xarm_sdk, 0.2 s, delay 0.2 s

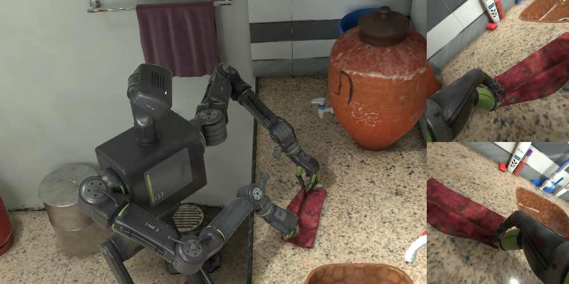R 316 279 886, -8 14 -99, 88 48 -1, 0, tips 15 39 125, 23 46 124, 7 52 126, -10 43 56, -22 42 51. L 213 479 886, 7 -15 -99, -88 -47 1, 0, tips 15 -38 124, 24 -52 126, 7 -53 125, -10 -41 65, -21 -39 59. Camera 1301 -689 2413, -63 46 -63, 65 76 -10
right.set_servo_cartesian([316.2, 278.8, 885.7, -179.6, -9.3, 118.8])
right.set_gripper_position(0)
right.move_thumb(15.2, 39.5, 125.2)
right.move_index(22.8, 46.3, 124.4)
right.move_middle(6.9, 51.9, 126.0)
right.move_ring(-10.2, 43.3, 55.8)
right.move_little(-21.9, 41.9, 51.0)
left.set_servo_cartesian([213.2, 479.5, 885.9, 179.3, -9.5, -62.0])
left.set_gripper_position(0)
left.move_thumb(14.9, -37.6, 124.2)
left.move_index(23.9, -51.5, 125.6)
left.move_middle(6.7, -53.4, 125.5)
left.move_ring(-9.5, -40.5, 65.1)
left.move_little(-21.2, -39.2, 58.6)

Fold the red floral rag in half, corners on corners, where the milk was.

right.set_servo_cartesian([316.7, 278.7, 884.8, -179.6, -9.3, 118.8])
right.move_thumb(15.8, 53.4, 120.3)
right.move_index(21.7, 42.1, 122.3)
right.move_middle(5.9, 44.1, 122.2)
right.move_ring(-10.7, 43.7, 55.3)
right.move_little(-21.5, 41.7, 51.4)
left.set_servo_cartesian([213.9, 480.0, 884.9, 179.4, -9.5, -61.9])
left.move_thumb(15.4, -38.7, 124.0)
left.move_index(23.8, -51.0, 125.5)
left.move_middle(6.7, -53.2, 125.4)
left.move_ring(-9.5, -40.5, 65.3)
left.move_little(-20.6, -39.3, 57.8)
